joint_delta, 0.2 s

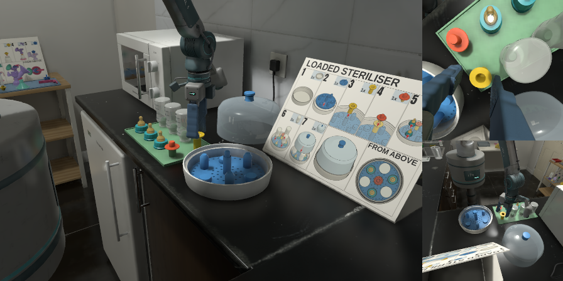R joints -7 61 85 0 34 67, 645 74 64, 0 0 -100, 87 49 0, 58. Torso joints 414. Camera -10 -641 458, 64 65 -41, 71 -70 -1

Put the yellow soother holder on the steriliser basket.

R501507505500487500500
